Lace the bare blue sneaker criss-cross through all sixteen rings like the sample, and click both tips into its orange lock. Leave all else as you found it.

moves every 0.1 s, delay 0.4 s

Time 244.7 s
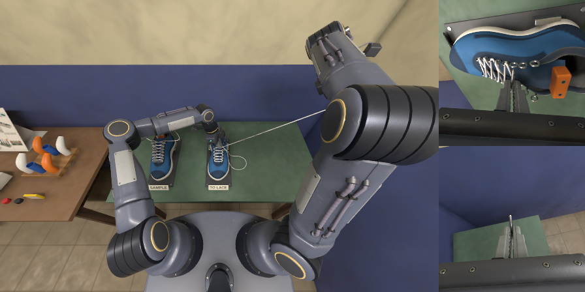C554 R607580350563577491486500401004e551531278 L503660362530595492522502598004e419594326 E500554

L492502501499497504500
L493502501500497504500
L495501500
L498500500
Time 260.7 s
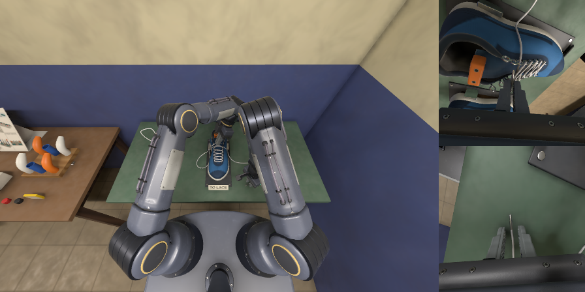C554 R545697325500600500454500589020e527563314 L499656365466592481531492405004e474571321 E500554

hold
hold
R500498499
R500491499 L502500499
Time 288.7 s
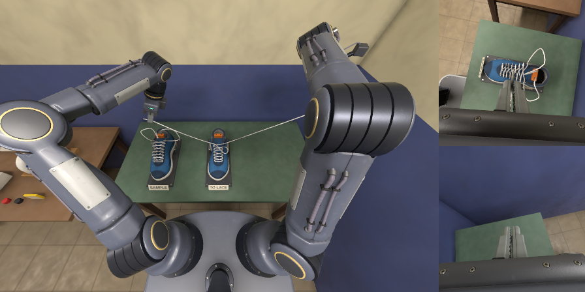C554 R603581354564577491486500401003e547533283 L425602358453588494488500599004e415547292 E500554

L482485496
hold
L499499499500500501500
hold
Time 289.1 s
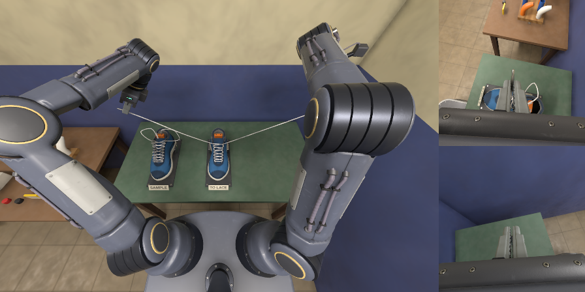C554 R603581354564577491486500401003e547533283 L409589355438578492487500599004e417543286 E500554

hold
hold
R499504498500501501500 L503500498501498499500
R493527494503506506500 L520505496504489494500e508500506
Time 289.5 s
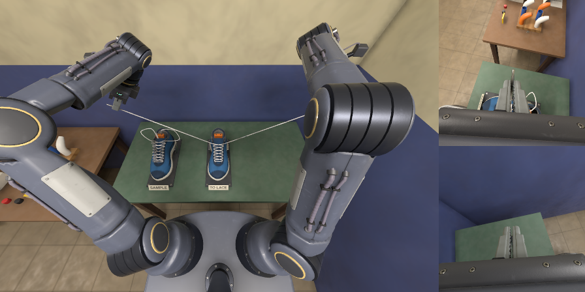C554 R603581354564577491486500401003e546533283 L406587355436577492487500599004e417542286 E500554

R486552490505512512500 L538511494508479489500e512501510
R482566488506515516500 L549514493510474486500
R481567488506515517500 L549514492510473485500
R480567487507515517500 L549513492510473484500
R480567486507515517500e507503509 L548514491510472484500
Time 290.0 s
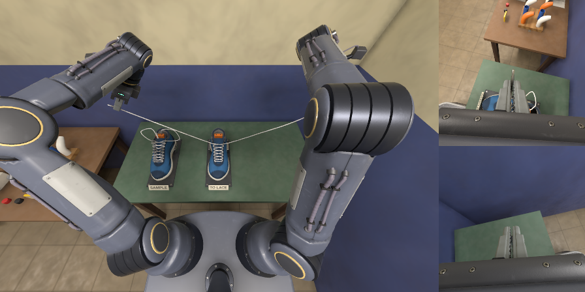C554 R600592352556582489478502403003e547533283 L413589354444582487472496596004e420542288 E500554

R480567487507515517500e508505513 L547514491511472484500
R480566488507515517500e510508516 L544513491511473484500
R479568487507515517500e513510518 L544513490511472484500
R479565488507515517500e516512520 L543513490510473485500
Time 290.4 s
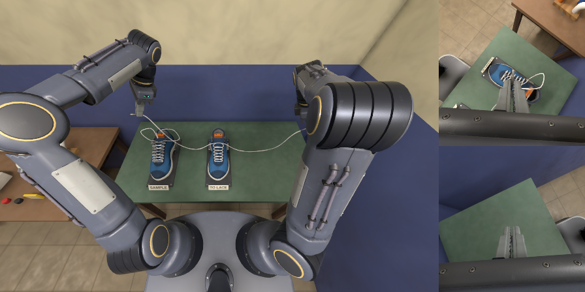C554 R592620347533594487456503410003e550534286 L433595351469594483436493577004e421542288 E500554

R480562487506516516500 L538514493509473487500
R480559487506517514500 L533515496508472490500
R480552485505520511500 L526516500506470493500
R480544483503524508500 L520517503503469496500
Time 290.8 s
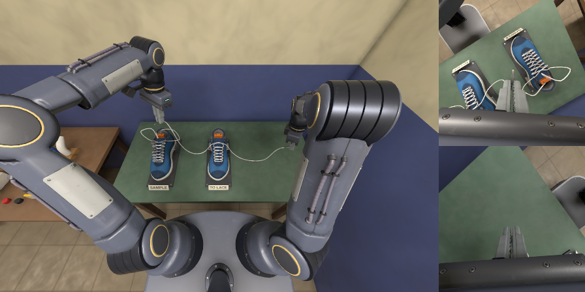C554 R584645343510599491440499420003e555538294 L449600348493599489413499550004e420539282 E500554

R481533480501527504500 L513517506501468498500
R481525479499530501500 L510518508500467500500
R481519478498532500500e488506509 L508518507499467501500
R481517478497533499500 L508518507498467501500
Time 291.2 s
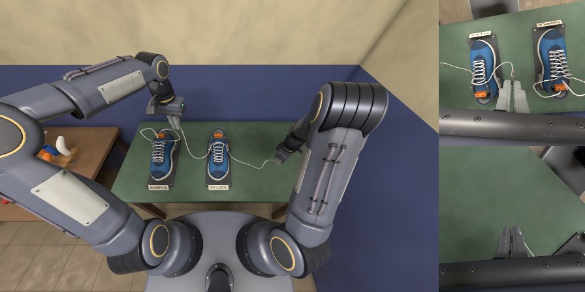C554 R576669338491600498421491439003e562545302 L462607347507600500401507511004e421537279 E500554

R481516478497533498500 L509518506499467501500
R481515480497533499500 L509517505499468501500
R481515481497533499500 L510517504499468501500e509504515
R479516483497533499500 L511518504499467501500e510505516
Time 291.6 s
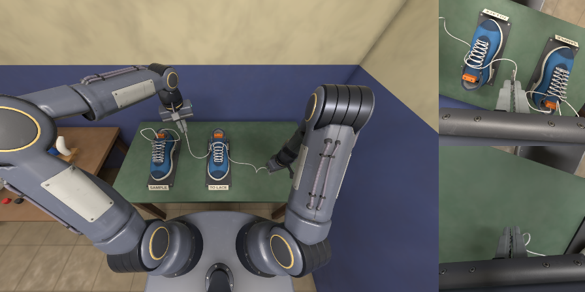C554 R568679329489599501403489478003e559548306 L466615351507600502407507465004e425538284 E500554

R476515488497532498500 L512518503499468501500
R473514491497533498500 L513517503499467501500
R469512497498533498500 L514517502499468502500
R467512502499533497500 L515518503498469502500
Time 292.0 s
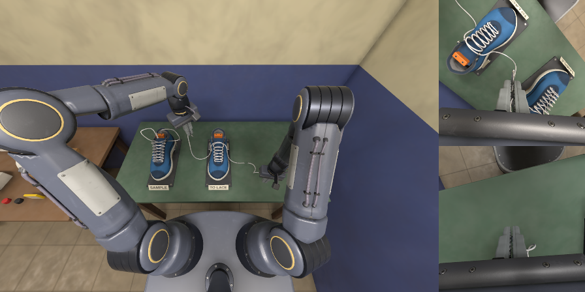C554 R559687321492600501405492532003e555551310 L471623353504600502436504423004e429540289 E500554

R464511506499533496500 L519519506498471505500
R466510507499530497500 L522519510498475508500
R478509504500519498500e450516493 L528521514497479512500
R492508501500509499517e483511500 L532522518496482515500
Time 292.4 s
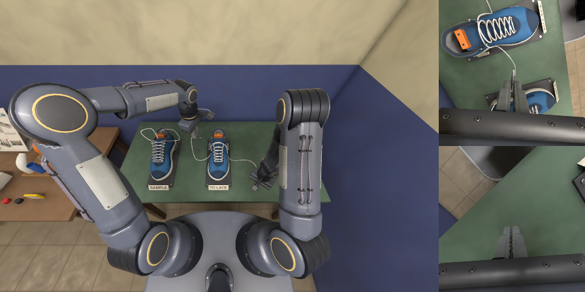C554 R548692319496600500427497568003e542556314 L476630355500600501472502404004e436541295 E500554

R500505500e501505504 L535523520495486517500
Re503502503 L533523519495489517500
L527522515496492513500
L520521511497494509500
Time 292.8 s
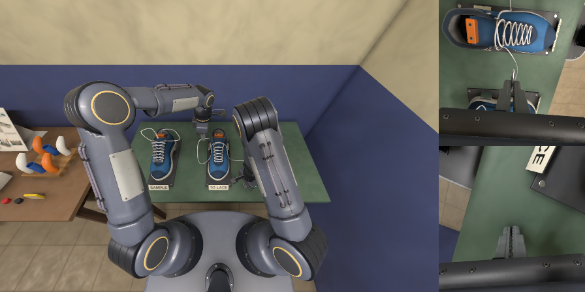C554 R538697321501600500455500589003e522562312 L488640361485599494510495401004e454549308 E500554

L512519507498496506500
L506517503
L502510501
L500504500
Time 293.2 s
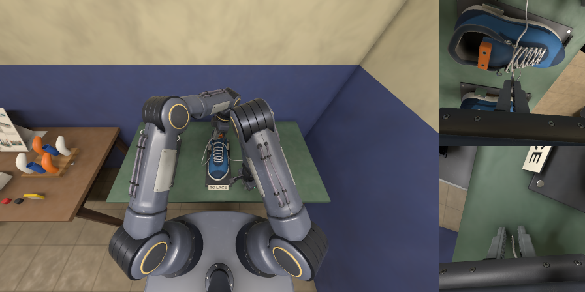C554 R537698321500600500455500589020e522562312 L498648367468594485523492403004e474567318 E500554

hold
hold
hold
hold
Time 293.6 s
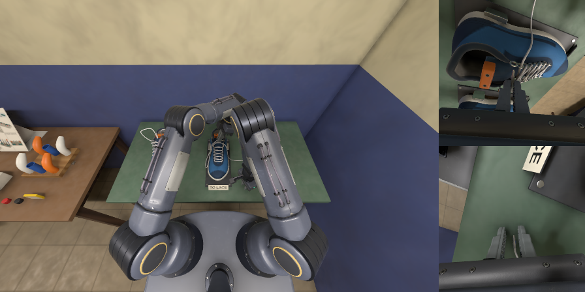C554 R537697321500600500455500589020e522562312 L501654369465592483526492404004e478572320 E500554

R500491499 L502500499
R501483499500498500494 L504500500
R508480499500488500500 L505501500
R517482500500477500500 L505502500500500499500
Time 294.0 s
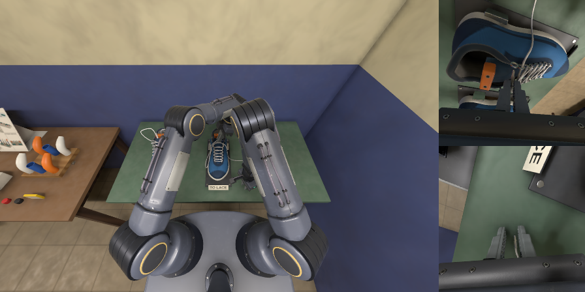C554 R537697321500600500455500589020e522562312 L501655369465592483526492404004e478572320 E500554

R521484501500471500500 L506503500501501496500
R522484501500470500500 L507503501502503493500
R521484500500471500500e519487495 L506503501502504492500
R522484500500471500500e518488494 L506503501502503492500
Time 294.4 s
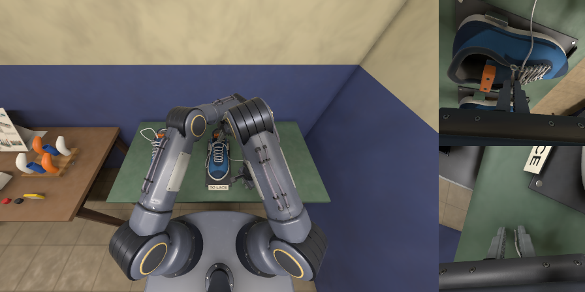C554 R540691321500600500446500584020e523557308 L503655370465592483526492404004e479574321 E500554

R521484501500471500500 L504502500501502495500
R520485501500473500500
R513490500500483499500
hold
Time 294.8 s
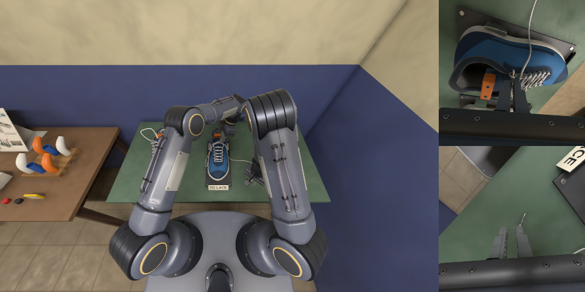C554 R549685322500600500416500554014e532550305 L505657370473595486521492403004e476572321 E500554

hold
hold
hold
hold
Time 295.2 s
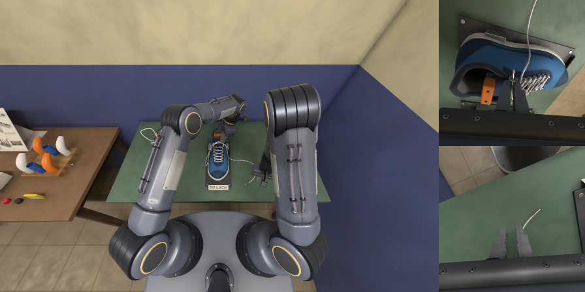C554 R555679322500600500403500525014e537547303 L506657370476596487519491402004e475571321 E500554

hold
hold
R500493503501489502500 L499500499500500500510
R500487508502477503500 L499500499500500500509
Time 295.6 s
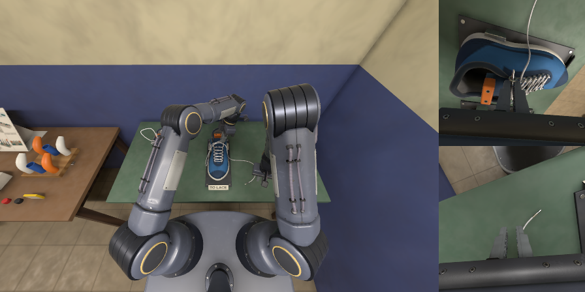C554 R555680322500600500403500525014e537547303 L506657370476596487520491402004e475571321 E500554

R500484510502472503500
R500484510502472503500
R500485510502473504500
R500485510502473504500e516493493 L500498499
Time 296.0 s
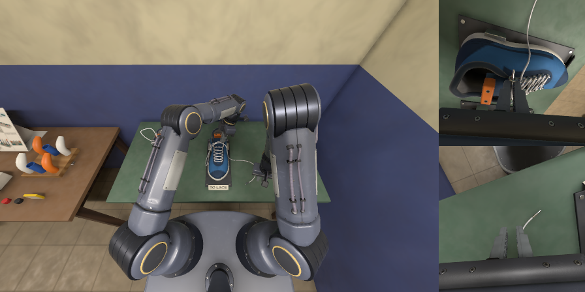C554 R555677324498600501401498510014e540545301 L506657370476596487520491402008e475571321 E500554

R500484511503472503500 L500495499
R498483513503471503500 L499491499
R497483516504471502500 L499488500
R495483520505472502500 L496486500500502499500
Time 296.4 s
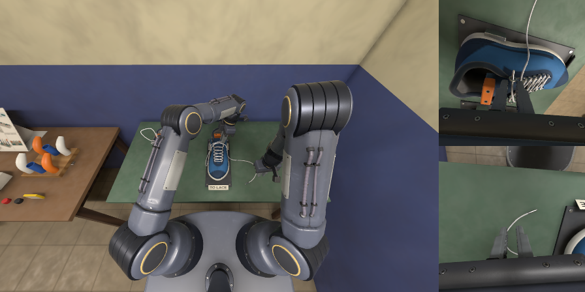C554 R555671328492600502405493471014e547541297 L506657370476596487520491402013e475571321 E500554

R492483526506471501500 L482484495501513495500e474478494
R490481531508470501500 L465481490501525491500e452464488
R487480536510469500500 L456480487501532489500e442462483
R485480541511469500500 L456481487501534489500
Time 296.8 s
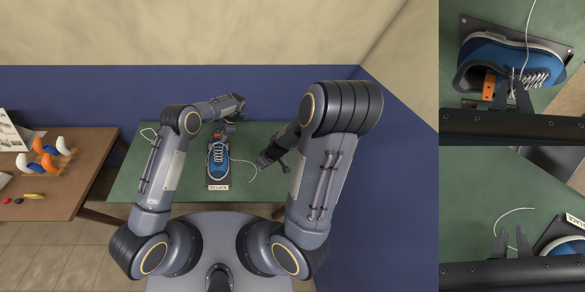C554 R555665334488599503422493438014e553539294 L506654371476596487519491402013e475570320 E500554

R482482543512470500500 L460483488500534489500
R479483540511472500500 L463485490500534491500
R474485535510476500500e497506510 L466487491500534493500
R471489528508481500500e492506511 L470490493499534494500
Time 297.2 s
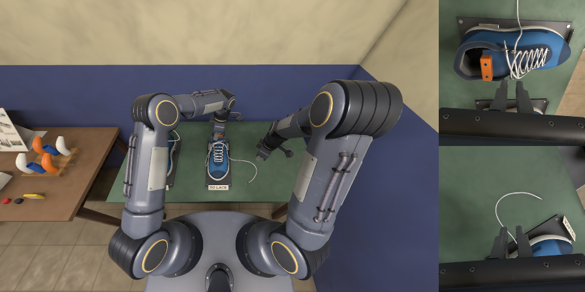C554 R550657351485598510461503408014e557539294 L490645367486599496477493403013e453555313 E500554

R466494522507485501500e489507511 L473493494499535496500
R463497516505489501500e486507510 L476495496499536497500
R460501509503494500500e481506508 L480497497500536499500
R457504504 L482498498500537500500
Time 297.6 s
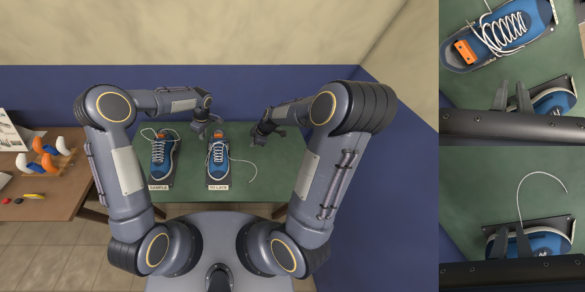C554 R542651364480597516492515401014e556541298 L478641363496600500438498421013e435549305 E500554

R460508500501500500500 L483499499500537500500
R466508499 L484499499500534500500
R480505499 L490500499500522500500
R493501499
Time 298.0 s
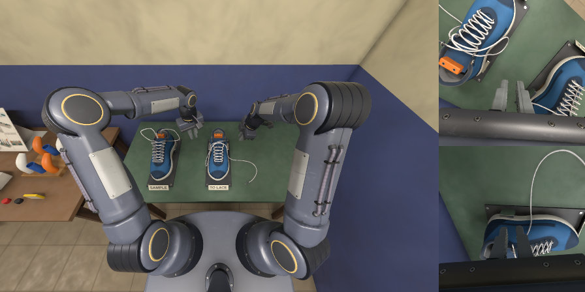C554 R526651370478596519506520402014e549544301 L468639362500600501408500462013e427549302 E500554

hold
L501499499500500501500
hold
R501501499500499500500 L501499499500502501500
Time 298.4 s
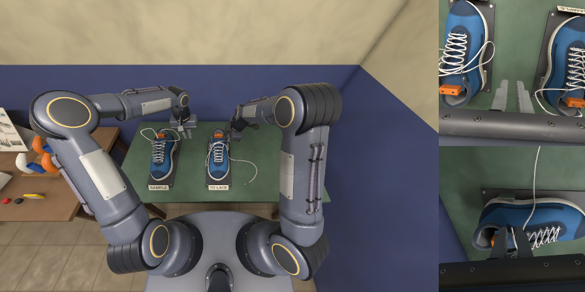C554 R515654371478596519506521402014e544545303 L463639362501600500400501500013e423550301 E500554

R500506500500498501500 L502500500504514504500e499502501
R499511502500497501500 L504501501508527507500
R499511502500497501500 L504501502510534509500
R498508501 L505501502510536510500
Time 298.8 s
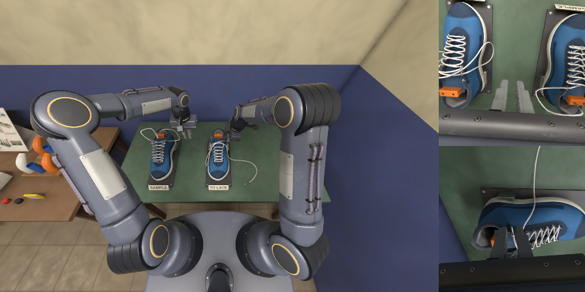C554 R514654371478596519505521402014e544546303 L463639362500600500400500501013e423550302 E500554

R499505500 L504501502510535510500
R499503499500500500486 L504501502510536510500
L504501502510535510500
L505501502510535510500
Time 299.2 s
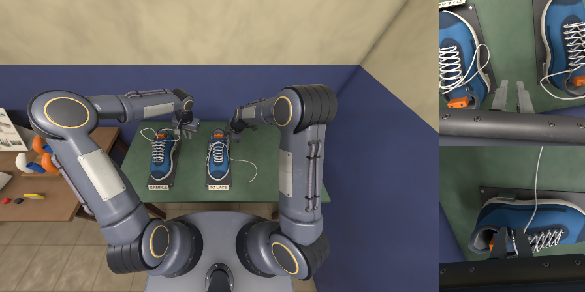C554 R514658371476595518509521403014e545548306 L464640363492599512408488536013e424549300 E500554

L505501502510535510500
L504501502510535510500e492499495
L504502502510535510500
L504502502509532509500
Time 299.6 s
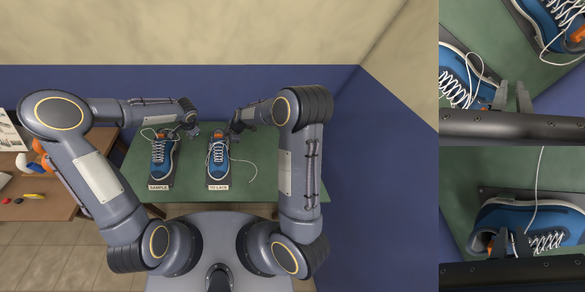C554 R513659372476595518509521403003e545549307 L466641365490593534446466577013e424547297 E500554

L503501501506521506500
L501499499502508502500
L500499499500501500500
L500499499
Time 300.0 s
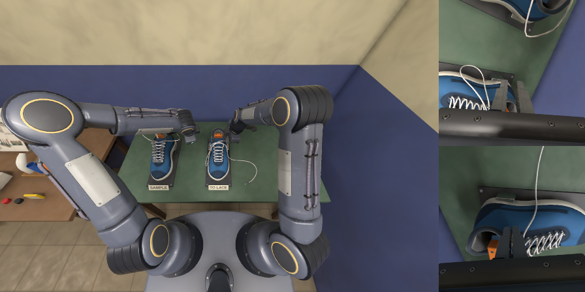C554 R513659372476595518509521403003e545549307 L468642366498587550493450586013e421546295 E500554

hold
R502499500
R512497500500501499500
R524494500500501497500 L503500500
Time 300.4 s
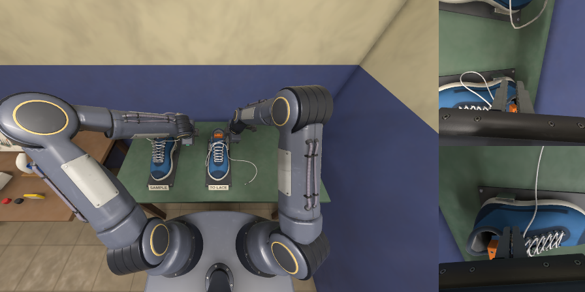C554 R513659372476595518509521403003e545549307 L468642366500586551501449586013e420546294 E500554

R533486498499502494500 L518504502
R537477496497503490500e495488485 L533509505
R538471495497504488500e490487482 L541513507
R538468494497505486500 L538514507
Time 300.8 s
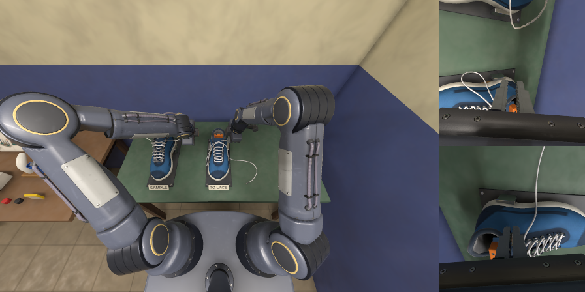C554 R518658372478596518509520403003e546548306 L469642366500586551500449586013e420546294 E500554

R538465493497505485500 L532513507
R538462492496505484500 L526513507
R539460491496506483500 L519514508
R540459491496506482500 L513514507
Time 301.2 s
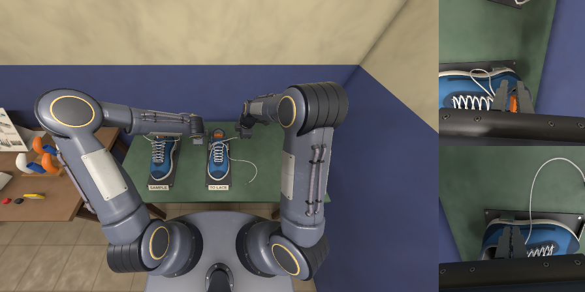C554 R535646370497599515506515401003e544542299 L485647370500586551500449586013e429551305 E500554

R539460491496506482500 L506508504
R539460491495506483500
R539459491495506483500e490499496
R539461492496505483500e490501498 L500499499
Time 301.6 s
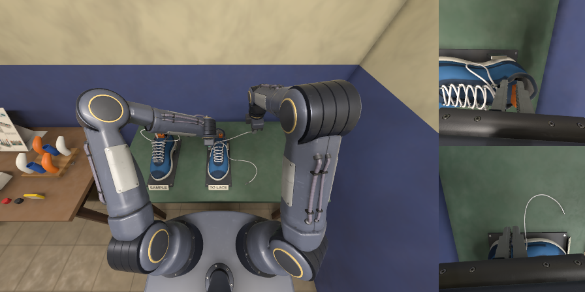C554 R550632367518598510501510400003e541538291 L491653373500586551500449586013e436556313 E500554

R537461492496505483500
R537462492496505484500
R536464492497505485500
R535465492497505486500
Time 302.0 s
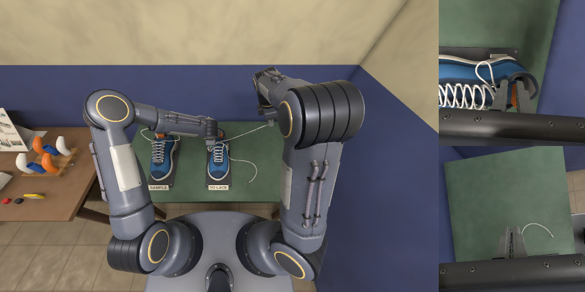C554 R568613364544590500494503400003e538537289 L492654373500586551500449586013e436557313 E500554

R531470493498503490500
R527475494498502494500
R517485496499501497500
hold
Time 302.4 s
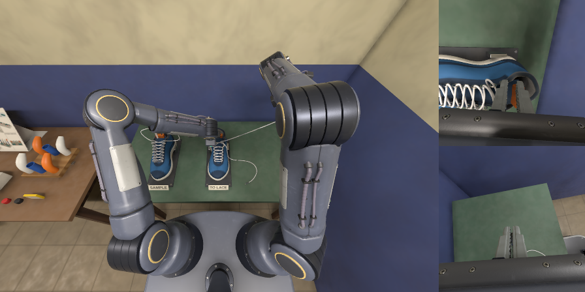C554 R581600361559580493488501401003e538537288 L492653373500586551500449586013e436557313 E500554

hold
hold
hold
hold
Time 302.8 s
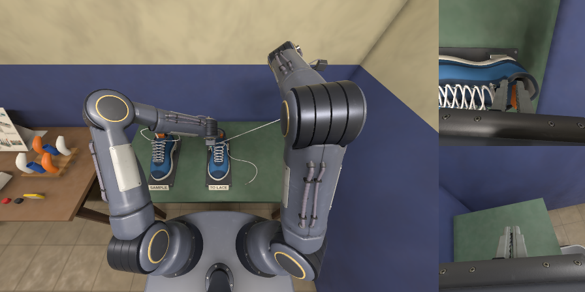C554 R587594360562578491486499401003e540536288 L492653373500586551500449586013e437557313 E500554

L502499499
hold
hold
hold
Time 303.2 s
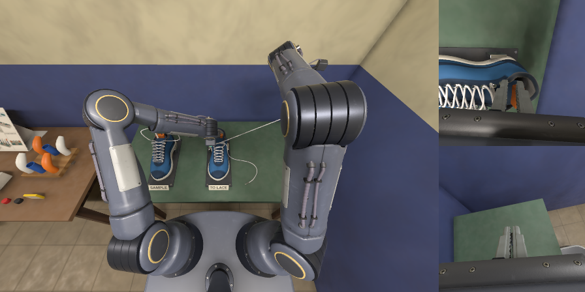C554 R587594360562578491486499401003e540536288 L492653373500586551500449586013e436557313 E500554

hold
R502500498
R499503499
R499502499
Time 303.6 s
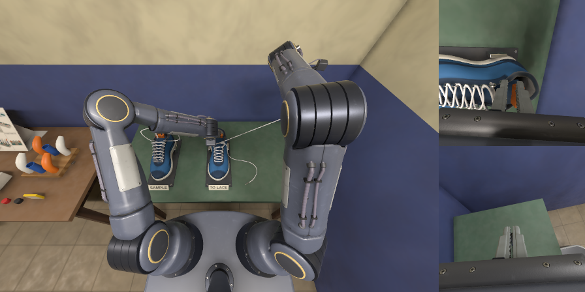C554 R587594360562578491486499401003e540536288 L492653373500586551500449586013e437557313 E500554

hold
hold
hold
hold
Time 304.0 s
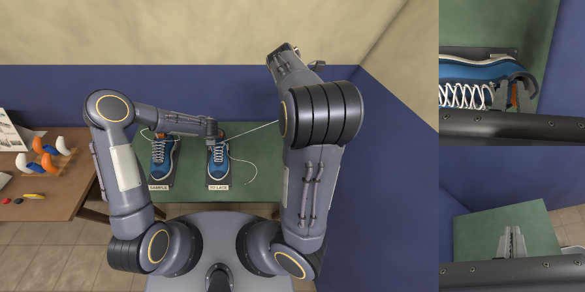C554 R586595360563577491486500401003e539537288 L492653373500586551500449586013e436557313 E500554

R501500499 L507491491499503502500
R500501499 L515484483499506505500
L523486480498510508500
L528495481497512509500e517503506
L530504486497512509500
L529510490497510508500
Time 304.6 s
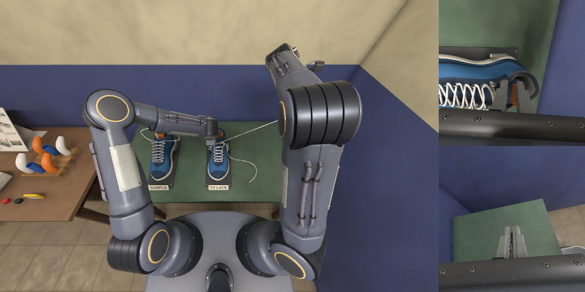C554 R586595360563577491486500401003e539537288 L494651371500586551504449586013e438555311 E500554

L527516495498507506500
L523519498
L513513499500501501500
L505504499
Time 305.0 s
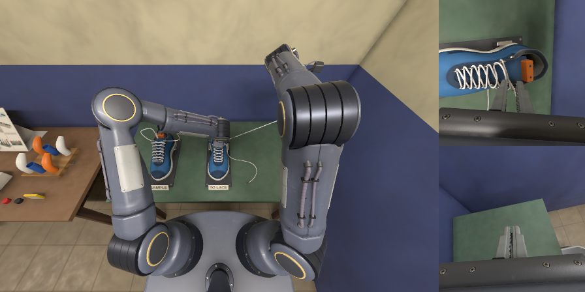C554 R586595360563577491486500401003e538537288 L507651365496588547525455586013e446557315 E500554

R500499499
hold
hold
hold
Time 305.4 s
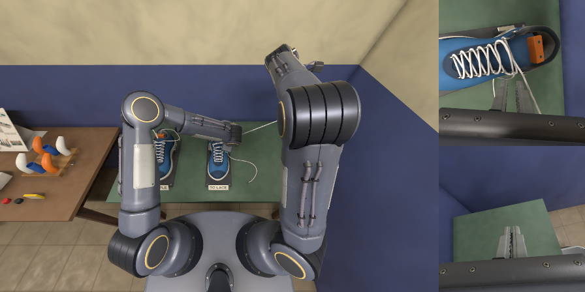C554 R585595360563577491486500401003e538537288 L513656364495588547529457585013e453561318 E500554

L499499499
L498499499
hold
hold
hold
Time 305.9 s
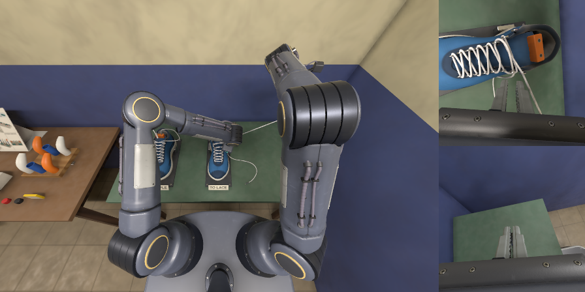C554 R586595360563577491486500401003e538537289 L513656364495588547529457585013e453561318 E500554

L499507504
L498514508
L498515508
L500509504
L500505502
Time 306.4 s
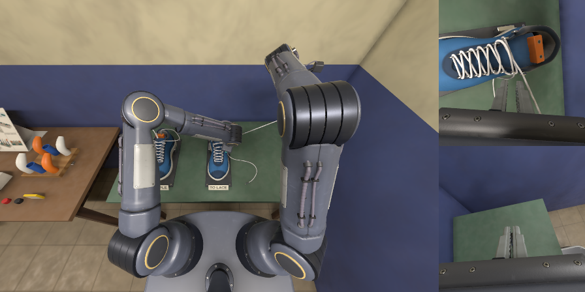C554 R586595360563577491486500401003e538537289 L512658366495588547529457585013e453562319 E500554

L500502501
hold
hold
L499499499500500500493
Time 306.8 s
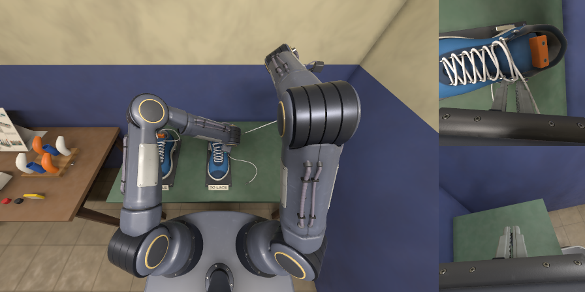C554 R586595360563577491486500401003e538537289 L512662367495588547529457585013e454565321 E500554

hold
L500500499
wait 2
L500499499
hold
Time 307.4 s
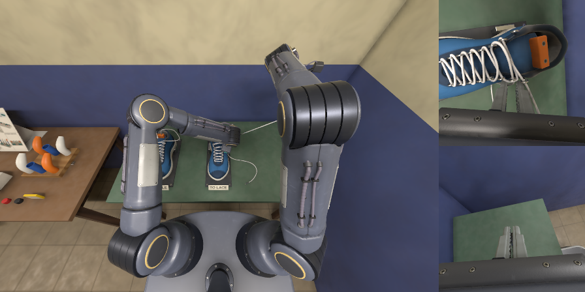C554 R585595360563577491486500401003e538537289 L512662368495588547529457585013e454565321 E500554

hold
hold
hold
L501496499
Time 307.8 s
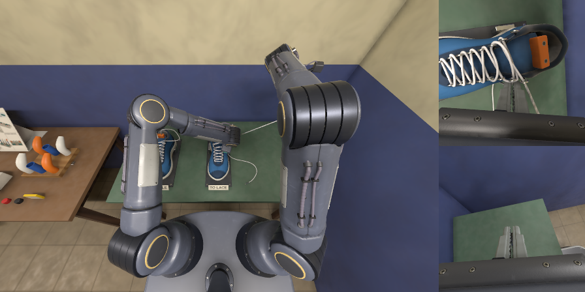C554 R586595360563577491486500401003e538537289 L512663368495588547529457585003e454565321 E500554

L502492499
L502490499
L502490499
L502493499
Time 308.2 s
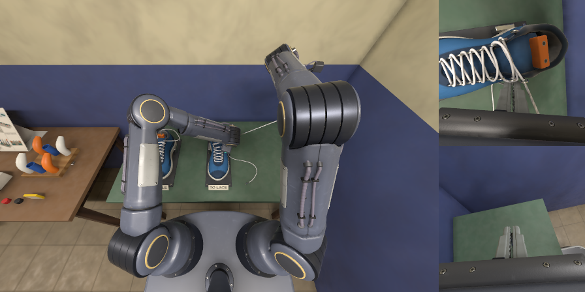C554 R586595360563577491486500401003e538537288 L512662368495588546529457585003e454565321 E500554

hold
hold
hold
hold
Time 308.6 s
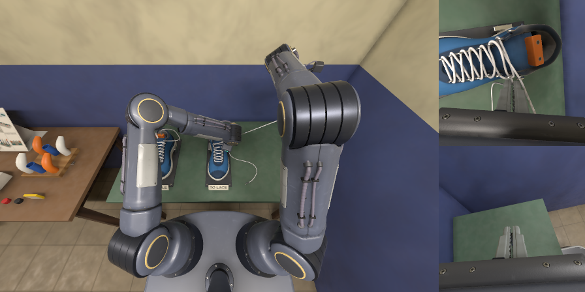C554 R586595360563577491486500401003e538537288 L513659368495588546529457585003e454563320 E500554

hold
R498502499
R495504500 L501498499
R493505500 L501497499
R493505500e492503503 L500496499
